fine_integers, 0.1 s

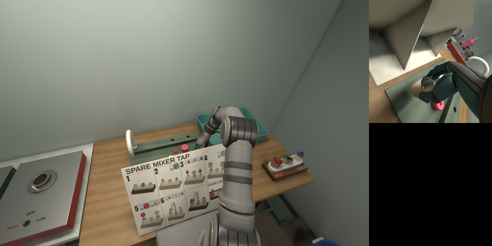R 467 -100 101, 0 0 -100, -29 96 0, 37, tips 12 15 104, 20 64 105, 6 65 105. Base. Camera 19 133 758, 70 -22 -68, -30 -95 0
46685,-10003,10056,-4675,31033,-14,3659,1241,1513,10450,2045,6400,10529,562,6464,10516,0,0,0

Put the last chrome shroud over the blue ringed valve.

43336,-14911,13225,-311,31461,36,2156,1309,2695,10237,1986,5726,10416,554,5871,10396,8,17,0
